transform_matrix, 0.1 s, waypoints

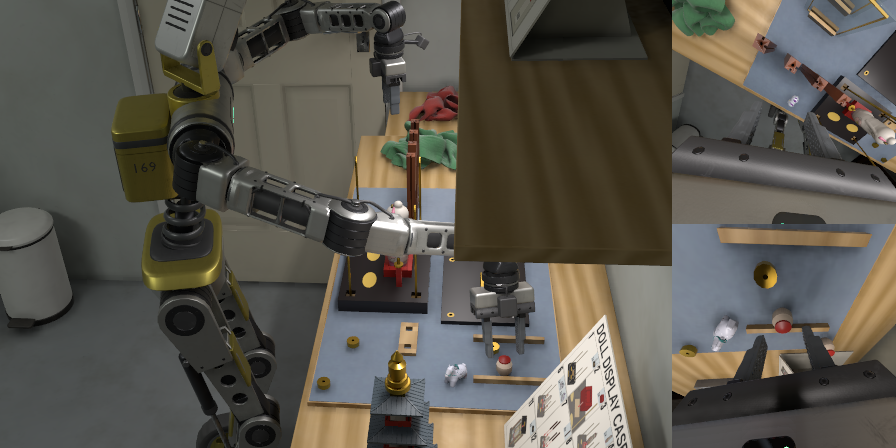R 581 -409 71, 0 -34 -94, 100 2 0, 48. L 470 223 304, 0 0 -100, 10 -100 0, 57. Base. Camera 197 -1653 1186, 6 84 -54, 99 -10 -6
right matrix: -0.021 1.000 0.003 0.581 0.940 0.020 -0.341 -0.409 -0.341 -0.004 -0.940 0.071; gripper: 0.048
left matrix: 0.995 0.097 0.003 0.470 0.097 -0.995 0.002 0.223 0.003 -0.001 -1.000 0.304; gripper: 0.057
base: 0.000 0.000 0.000

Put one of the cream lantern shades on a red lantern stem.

right matrix: -0.028 1.000 0.005 0.581 0.940 0.028 -0.341 -0.409 -0.341 -0.005 -0.940 0.052
left matrix: 0.995 0.097 0.003 0.470 0.097 -0.995 0.001 0.222 0.003 -0.001 -1.000 0.304
